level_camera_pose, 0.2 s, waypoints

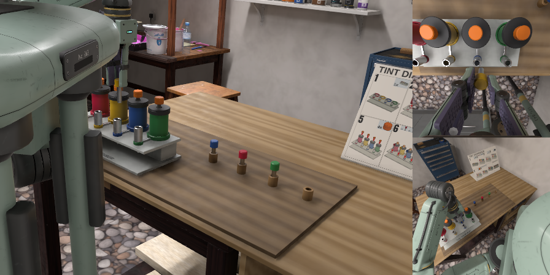R -205 270 1065, 0 100 0, 77 0 -64, 20. Base. Camera 498, 2 36 93, 100 -6 0
R449567516500600500577500436020 B500500500

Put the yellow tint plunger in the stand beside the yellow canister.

R439570523500600500577500436010
